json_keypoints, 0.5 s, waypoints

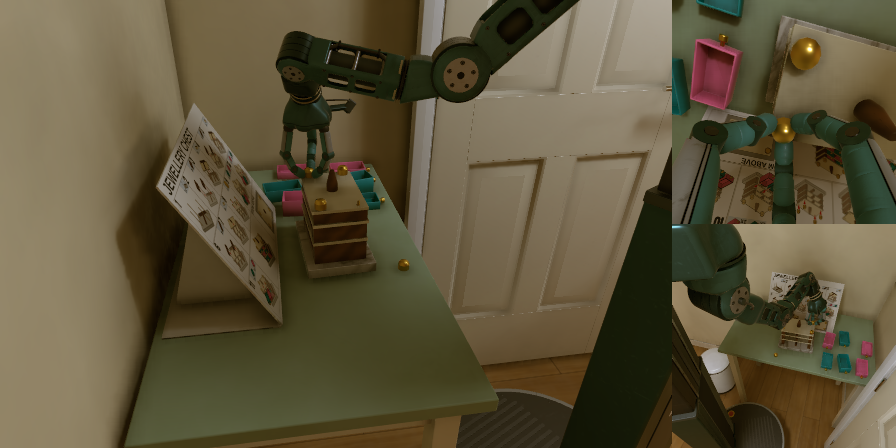R 463 328 951, -1 1 -100, -78 63 1, 16, tips 0 -16 151, 14 8 152, -15 8 152. Base. Camera -320 776 1331, 73 -48 -49, -55 -83 -1
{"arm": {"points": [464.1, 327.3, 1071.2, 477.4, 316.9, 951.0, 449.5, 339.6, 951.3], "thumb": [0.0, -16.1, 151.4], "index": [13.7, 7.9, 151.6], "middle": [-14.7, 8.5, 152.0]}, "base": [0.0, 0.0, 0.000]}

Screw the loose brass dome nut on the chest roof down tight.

{"arm": {"points": [464.4, 326.6, 1073.3, 474.8, 311.1, 953.2, 453.9, 343.0, 953.3], "thumb": [0.0, -17.7, 151.7], "index": [15.2, 8.7, 151.7], "middle": [-15.3, 8.3, 151.9]}, "base": [0.0, 0.0, -0.001]}
